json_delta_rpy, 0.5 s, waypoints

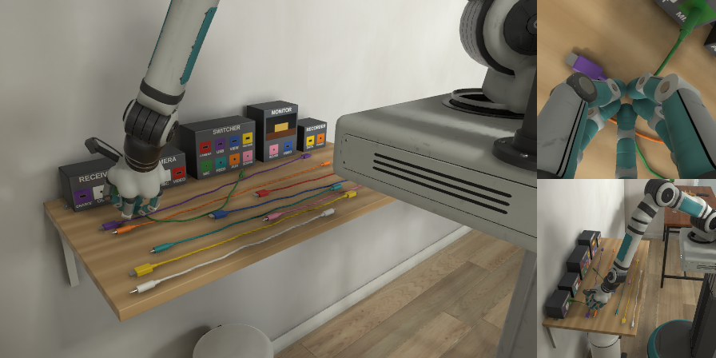R 605 324 964, 57 1 -82, -25 -95 -18, 12, tips 0 -14 146, 13 -4 146, 8 11 146, -8 11 147, -13 -4 147. Base. Camera -161 588 1336, 71 -59 -38, -63 -77 1

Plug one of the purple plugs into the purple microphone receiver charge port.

{"arm": {"position": {"x": 0.8, "y": -0.3, "z": -17.6}, "rotation": {"roll": 0.0, "pitch": -0.4, "yaw": -0.5}, "grip": 0.08, "thumb": {"thumb_x": 0.0, "thumb_y": -0.4, "thumb_z": 0.5}, "index": {"index_x": 0.3, "index_y": 0.0, "index_z": 0.2}, "middle": {"middle_x": 0.1, "middle_y": 0.3, "middle_z": 0.2}, "ring": {"ring_x": -0.3, "ring_y": 0.2, "ring_z": 0.2}, "little": {"little_x": -0.2, "little_y": 0.1, "little_z": 0.1}}, "base": {"forward": 0.1, "left": 0.0, "turn_left": 0.0}}
